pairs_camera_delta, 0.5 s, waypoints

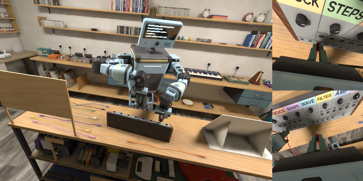R 19 79 932, -4 79 61, -95 -21 21, 11. L 190 223 956, -4 79 61, -96 -20 19, 11. Base. Camera 719, 8 -88 -47

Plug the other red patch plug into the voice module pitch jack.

R: position x=+0 y=+1 z=+0 rotation rx=+0.1 ry=+0.0 rz=+0.0 grip=-11 | L: position x=-3 y=+14 z=-2 rotation rx=-0.8 ry=-0.2 rz=+0.1 grip=-10 | base forward=+0 left=+0 turn_left=+0.0
